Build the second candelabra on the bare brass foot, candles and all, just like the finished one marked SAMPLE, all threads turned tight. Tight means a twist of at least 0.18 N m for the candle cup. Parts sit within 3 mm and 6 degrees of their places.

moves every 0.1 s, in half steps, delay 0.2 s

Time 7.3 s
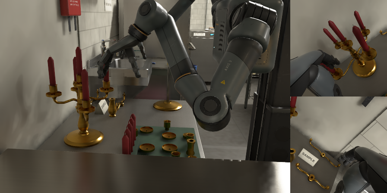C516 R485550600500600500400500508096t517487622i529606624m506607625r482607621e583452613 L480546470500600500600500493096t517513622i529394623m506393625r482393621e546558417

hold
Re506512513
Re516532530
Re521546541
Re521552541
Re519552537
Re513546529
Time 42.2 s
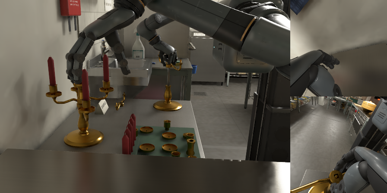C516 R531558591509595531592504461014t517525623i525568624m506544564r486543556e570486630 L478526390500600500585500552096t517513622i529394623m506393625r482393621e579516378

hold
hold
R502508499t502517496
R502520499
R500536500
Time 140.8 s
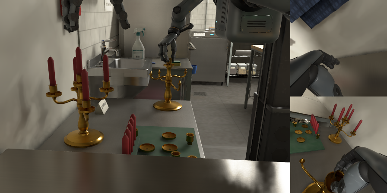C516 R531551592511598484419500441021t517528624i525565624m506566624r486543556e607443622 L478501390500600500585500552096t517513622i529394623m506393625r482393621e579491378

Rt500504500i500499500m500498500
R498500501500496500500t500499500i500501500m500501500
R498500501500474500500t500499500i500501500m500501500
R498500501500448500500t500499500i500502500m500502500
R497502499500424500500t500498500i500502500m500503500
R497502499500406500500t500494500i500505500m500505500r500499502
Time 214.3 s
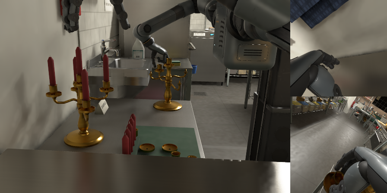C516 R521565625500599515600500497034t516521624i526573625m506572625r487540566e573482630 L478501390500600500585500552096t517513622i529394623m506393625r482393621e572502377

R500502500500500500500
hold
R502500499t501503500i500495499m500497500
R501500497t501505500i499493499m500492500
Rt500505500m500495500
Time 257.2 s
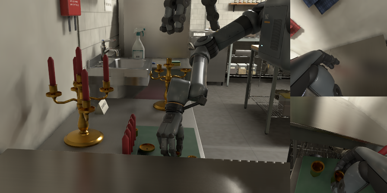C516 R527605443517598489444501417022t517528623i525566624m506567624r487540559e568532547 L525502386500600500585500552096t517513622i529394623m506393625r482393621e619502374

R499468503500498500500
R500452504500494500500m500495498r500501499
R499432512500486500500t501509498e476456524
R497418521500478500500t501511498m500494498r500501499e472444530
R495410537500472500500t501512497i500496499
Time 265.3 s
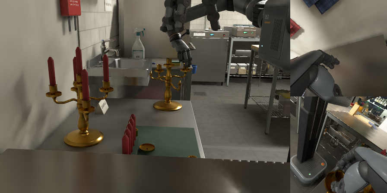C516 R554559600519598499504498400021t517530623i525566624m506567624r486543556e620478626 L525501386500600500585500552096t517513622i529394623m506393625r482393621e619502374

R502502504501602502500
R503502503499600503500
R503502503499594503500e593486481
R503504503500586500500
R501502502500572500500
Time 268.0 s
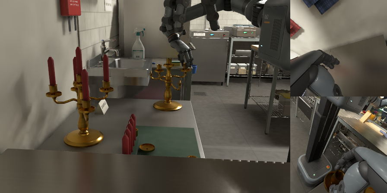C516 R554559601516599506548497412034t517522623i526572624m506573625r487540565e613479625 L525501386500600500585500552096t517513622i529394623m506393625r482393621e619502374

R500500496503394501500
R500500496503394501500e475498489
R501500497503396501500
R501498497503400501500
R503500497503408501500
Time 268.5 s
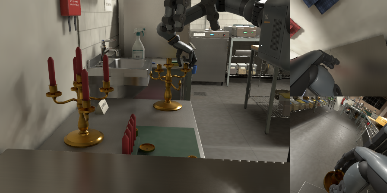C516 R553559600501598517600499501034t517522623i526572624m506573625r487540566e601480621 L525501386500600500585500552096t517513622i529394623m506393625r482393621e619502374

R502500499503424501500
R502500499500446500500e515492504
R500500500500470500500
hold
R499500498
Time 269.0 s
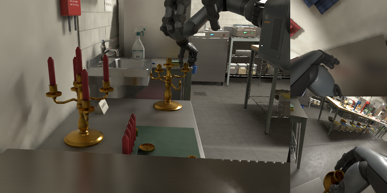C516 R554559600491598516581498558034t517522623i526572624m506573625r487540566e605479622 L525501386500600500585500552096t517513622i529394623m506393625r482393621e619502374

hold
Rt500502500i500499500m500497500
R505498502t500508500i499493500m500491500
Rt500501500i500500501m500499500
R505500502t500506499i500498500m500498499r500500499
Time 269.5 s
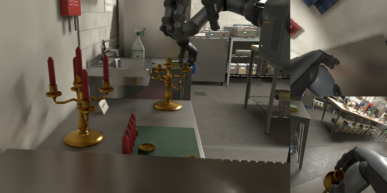C516 R554559600491598516581498559032t517523623i526571624m506571625r487540566e605479622 L525501386500600500585500552096t517513622i529394623m506393625r482393621e619502374

Rt501511498i500495499m500495498r500500497
R500500500t501515497i499492499m500492498
R500500500500504500500t501515496i500494498r500500497
R501500502500526500500r500500497
R501500502500552500500t502515496i499493498m500493498r500500497
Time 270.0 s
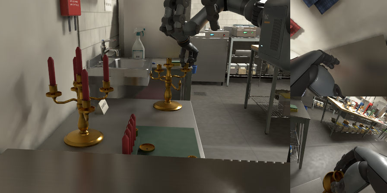C516 R554559600491598516581498558021t517529623i525566625m506566624r487540564e605479622 L525502386500600500585500552096t517513622i529394623m506393625r482393621e619502374

R498500501500574500500r500500497
R498500501500590500500r500500497
R499500503500600500500
R499500503500604500500e505498502
R501500502498604501500r500501499
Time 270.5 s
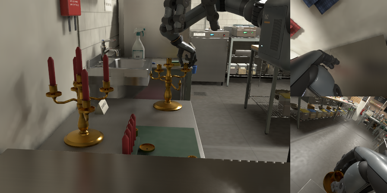C516 R554559600503598519600499491020t516529623i525566624m506566624r487540559e602480621 L525502386500600500585500552096t517513622i529394623m506393625r482393621e619502374

R501500502498604501500
R502500504498604501500
R502500504500606500500r500501499
R501500502500604500500e561486514
R503500501498604501500
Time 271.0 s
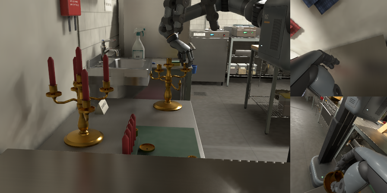C516 R554559600517598508548499412020t516529623i525566624m506565624r487541558e611479624 L525502386500600500585500552096t517513622i529394623m506393625r482393621e619502374

R503500501498604501500
R503500503498604501500
R503500501500606500500
R503500501500604500500
R503500501501600502500
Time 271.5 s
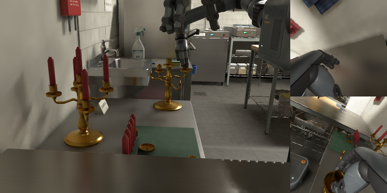C516 R554559600516598490454498411020t516529623i525566624m506565624r487542557e634475626 L525501386500600500585500552096t517513622i529394623m506393625r482393621e619502374

R503502501501592502500
R502500499501574502500e562484478
R502500499501554502500
R499500498499530503500
hold
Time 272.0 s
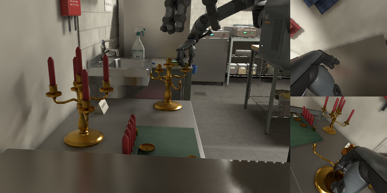C516 R555559601505598482405499468020t516529623i525566624m506565624r487542557e653471621 L525501386500600500585500552096t517513622i529394623m506393625r482393621e619502374

hold
hold
Rt502511497i500495499m500494498r500501500
R499500498500494500500t501504499i500498499m500498499
R498500501502474499500t500499500i500501500m500501500r500499500
R498502501502450499500t500499500r500499500
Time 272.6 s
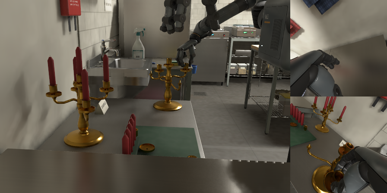C516 R555559600503598481404498472021t516528623i525566624m506565624r486542557e654470620 L525501386500600500585500552096t517513622i529394623m506393625r482393621e619502374

R497502499499426498500t499498500i500502500m500502500
R497500499499410498500t500498500i500502500m500503500
R497498499500400500500t500495500i500505500m500505500r500500502
R497500497500396500500i500503500r500499505
R498500496499396498500r500498506
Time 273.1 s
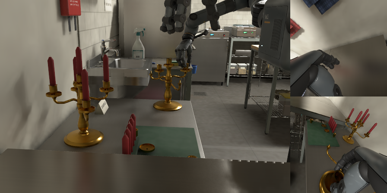C516 R554559600514598489446498416029t517524623i526570624m506570624r487542557e637475626 L525501386500600500585500552096t517513622i529394623m506393625r482393621e619502374

R499500498499396498500r500499506
R499500498502396499500r500500505
R501502497502394499500i500501500e418508485
R502502499502394499500
R502500499504396498500
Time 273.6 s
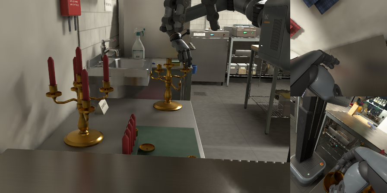C516 R554559600517599504540497408034t517521623i526572624m506572625r487540566e613478625 L525501386500600500585500552096t517513622i529394623m506393625r482393621e619502374

R502500499504396498500
R502500499502394499500e465500485
R502502499503396501500
R502500499503396501500
R504500498503400501500
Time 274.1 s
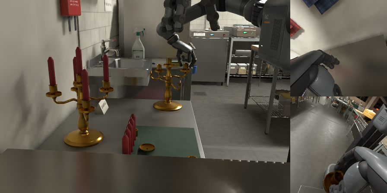C516 R554559600505598517598498482034t517521623i526573624m506572625r487540566e602479621 L525502386500600500585500552096t517513622i529394623m506393625r482393621e619502374

R503500501501408502500e512494503
R503500501501428502500
R502500499501446502500
R502500499502470499500
R500500500
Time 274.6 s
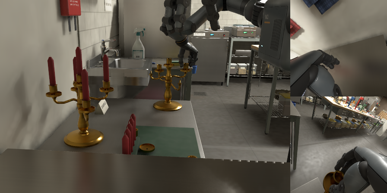C516 R554559600491598516583499555034t517521623i526573624m506572625r487540566e605479622 L525501386500600500585500552096t517513622i529394623m506393625r482393621e619502374

hold
hold
Rt500503500i500498500m500497500
R500500500t500508500i499493500m500492500
Rt500502500i500498500m500498500
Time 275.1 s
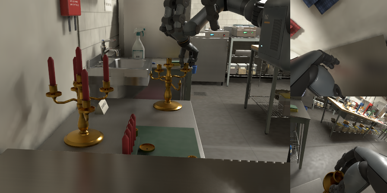C516 R554559600491598516581498559034t517521623i526572624m506572625r487540566e605479622 L525501386500600500585500552096t517513622i529394623m506393625r482393621e619502374

Rt500505499i500498500m500498499r500500499
Rt501510497i500497499m500497498r500500497
Rt501516496i499493499m500493498
Rr500500497
Rr500500497
Rm500493498r500500497
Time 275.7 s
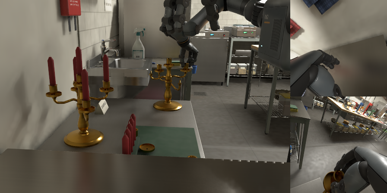C516 R554559600491598516581498559022t517528623i525567624m506567624r487540564e605479622 L525502386500600500585500552096t517513622i529394623m506393625r482393621e619502374

Rr500500497
Rm500494498r500500497
hold
R501500502500504500500
R501500502500524500500r500501499
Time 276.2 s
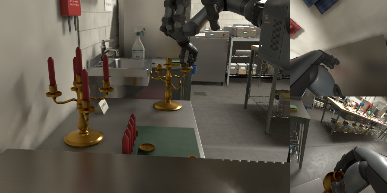C516 R554559600491598516581498559021t516528623i525566624m506566624r487540559e605479622 L525502386500600500585500552096t517513622i529394623m506393625r482393621e619502374

R500500500500550500500
R500500500498574501500
R501500502498590501500t502514497r500501499
R499500503500600500500e491496495
R501500502500602500500
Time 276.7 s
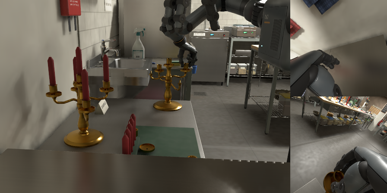C516 R554559600498598518598499519021t516528623i525566624m506566624r487541558e602480621 L525502386500600500585500552096t517513622i529394623m506393625r482393621e619502374

R501500502500604500500
R501500502498604501500
R501500502498604501500
R501500502498604501500
R501500502498604501500
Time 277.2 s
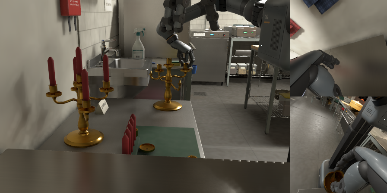C516 R554559600514598512571498430021t517528623i525566624m506566624r487542557e608479623 L525502386500600500585500552096t517513622i529394623m506393625r482393621e619502374

R501500502500604500500
R503500501500602500500
R503500501498604501500
R503500501498604501500
R503500501500604500500
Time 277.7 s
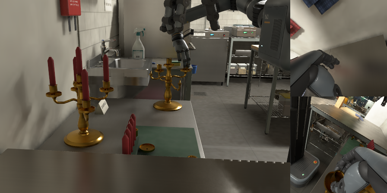C516 R554559600518598495481498402021t517529623i525566624m506566624r487542557e629476626 L525501386500600500585500552096t517513622i529394623m506393625r482393621e619502374

R503500501501598502500e597486482
R501502502501590502500
R500500500501576502500
R500500500500554500500
R497500499498530501500
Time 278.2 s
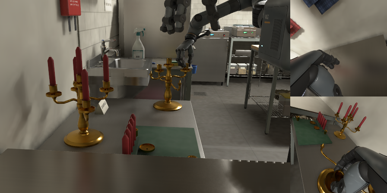C516 R555559600507598483411498455021t517529623i525567625m506567624r487542557e652471622 L525501386500600500585500552096t517513622i529394623m506393625r482393621e619502374

hold
hold
hold
Rt501510497i500496499m500495498r500501500
R498500501500494500500t500503499i500499499m500498499r500501500
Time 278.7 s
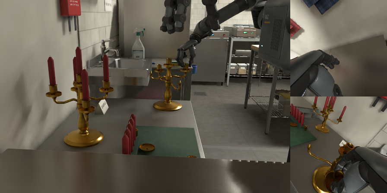C516 R555559600503598481404497472021t517529623i525566624m506567624r487542557e654470620 L525501386500600500585500552096t517513622i529394623m506393625r482393621e619502374

R498502501502474499500t500499500i500501500m500501500r500499500
R498502501502450499500t500499500i500501500m500502500r500499500
R497500499500426500500t500498500i500502500m500502500
R497500499498408501500t500498500i500503500m500503500
R497500499499400498500t500495500i500504500m500504500r500500502
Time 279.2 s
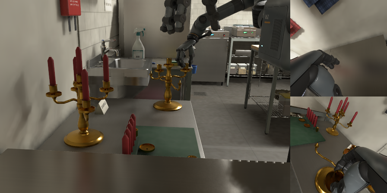C516 R555559600509598484419498442025t517527623i525568624m506569624r487542557e647473623 L525501386500600500585500552096t517513622i529394623m506393625r482393621e619502374

R497498497499394498500m500503500r500499505
R497498497499394498500r500499505
R498498496500394500500r500499506e397512497
R500500496502394499500r500499505
R501500497502394499500
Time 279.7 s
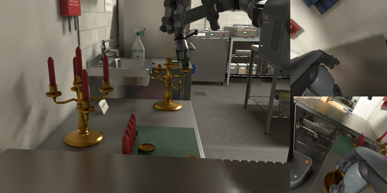C516 R554559600517598496492497400033t517522623i526572624m506572624r487541562e627477626 L525501386500600500585500552096t517513622i529394623m506393625r482393621e619502374

R501502497501396497500r500500502
R501500497501396497500e438504480
R501500497502394499500
R501498497503394501500
R504500498502394499500
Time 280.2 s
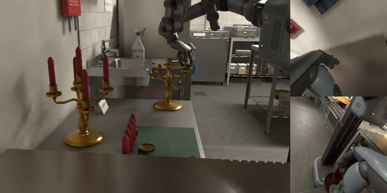C516 R554560600511599513584498446034t517522623i526572624m506572624r487540566e604479622 L525502386500600500585500552096t517513622i529394623m506393625r482393621e619502374

R504500500502396499500e489496494
R502500499503400501500
R502498499503408501500
R502500499502426499500
R502500499502444499500
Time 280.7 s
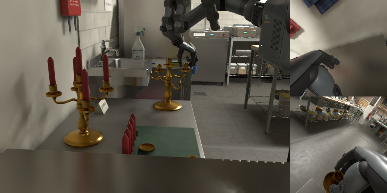C516 R554559600495598517593499536034t517522623i526572624m506572624r487540566e603479621 L525501386500600500585500552096t517513622i529394623m506393625r482393621e619502374

R502500499500470500500
hold
hold
Rt500503500i500498500m500498500
R499500503t500505500i499493500m500493500
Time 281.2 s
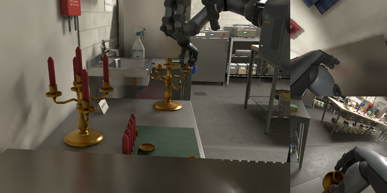C516 R554560600491598515581498559034t517522623i526572624m506572624r487540566e605479622 L525501386500600500585500552096t517513622i529394623m506393625r482393621e619502374

Ri499491500m500490500
Rt500504500i500496500m500496500
Rt500504500i500496500m500501500
Rt500505499i500499499m500498499
R500500500t501510497i500496498m500495498r500500497
Rm500494498
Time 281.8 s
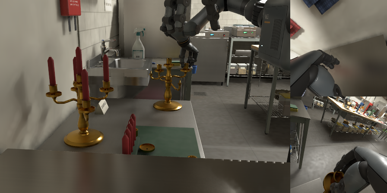C516 R554559600491598516581498559023t517526624i525565625m506567624r487540566e605479622 L525501386500600500585500552096t517513622i529394623m506393625r482393621e619502374

Rt501510498i500494499m500493498r500500497
Rr500500497
Rm500494499r500500497
Rr500500497
R500500500500504500500
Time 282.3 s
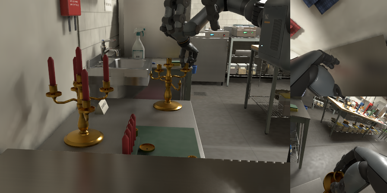C516 R554560600491598516581498559021t517527623i525564624m506565624r487540562e605479622 L525501386500600500585500552096t517513622i529394623m506393625r482393621e619502374

R500500500500524500500m500495498r500501497
R498500501500550500500
R498500501500574500500e481498491
R498500501500590500500t502511497m500494498r500501499
R498500501500600500500t502513497r500501499
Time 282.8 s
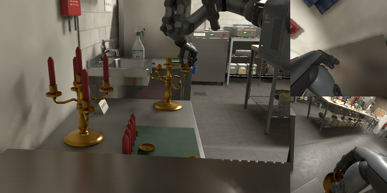C516 R554560600496598518596499528021t516527624i525564624m506565625r487541558e603479621 L525501386500600500585500552096t517513622i529394623m506393625r482393621e619502374

R499500503498604501500t502514496i500494498m500493497r500501499
R499500503498604501500t502515496m500492497e519496507
R499500503500604500500i499493498
R499500503500606500500
R499500503498606501500
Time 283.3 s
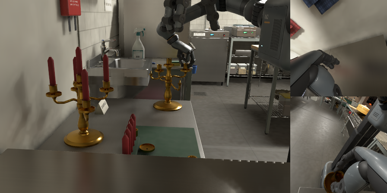C516 R554560600512598513579498438020t516528623i525564624m506565624r486543557e605479622 L525501386500600500585500552096t517513622i529394623m506393625r482393621e619502374

R500500504498604501500
R500500504501604502500
R502500504501604502500
R502500504499606503500
R502500504498606501500
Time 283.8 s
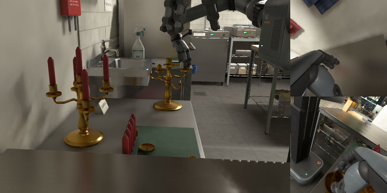C516 R555559600518598497492498400020t516528623i525564624m506565624r486543557e624477626 L525501386500600500585500552096t517513622i529394623m506393625r482393621e619502374

R502500504500604500500
R502500504501598502500e595488482
R502500504501592502500
R501500502501574502500
R501500502501554502500
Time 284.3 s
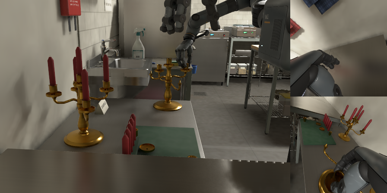C516 R555559600508598483415498448020t517528623i525565624m506565624r486543557e649473623 L525502386500600500585500552096t517513622i529394623m506393625r482393621e619502374

R501498502501530502500
hold
R500500500t502512497i499493498m500493497
Rt502514496m500492497
Rt502511497i500494498m500493497
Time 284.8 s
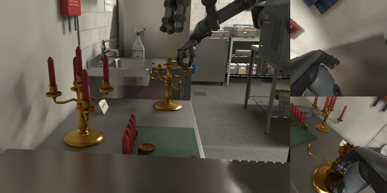C516 R555560600503598482404498472020t517528623i525565624m506565624r486543557e654470620 L525501386500600500585500552096t517513622i529394623m506393625r482393621e619502374

Rt501507498i500496499m500496498
Rt500502500i500499500m500499500
R501498502500494500500t500499500i500501500m500501500
R501500502500474500500i500501500m500501500
R501502502500450500500t500499500i500502500m500502500
R498500501500426500500t500498500i500502500m500502500
R497500499499410498500t500495500i500505500m500505500r500499502
